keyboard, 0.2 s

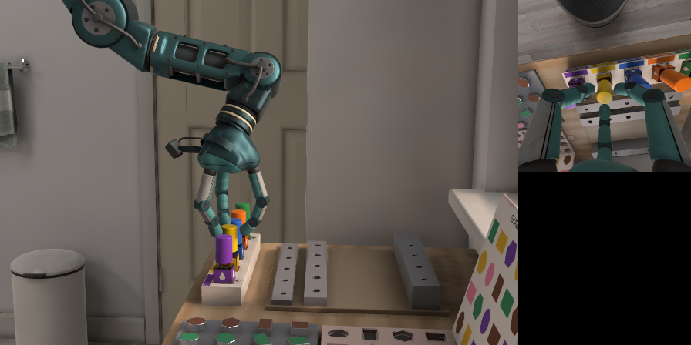R -47 321 1199, 0 100 1, 71 0 71, 35, tips 0 -26 152, 22 13 152, -22 13 152. Base. Camera 422, 0 19 98, 100 0 0

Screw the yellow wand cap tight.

> q23
